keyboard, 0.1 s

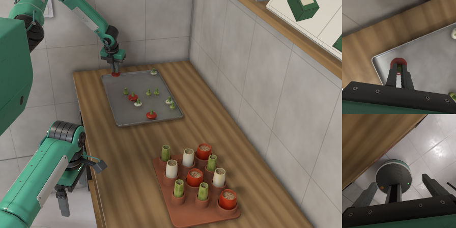R -228 814 754, 0 100 0, -19 0 -98, 110. L -230 935 1705, 7 97 25, 97 0 -26, 11. Base. Camera 1854, 3 57 82, 100 -5 0

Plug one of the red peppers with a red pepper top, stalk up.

L> d12 r10 s19 q1 x3
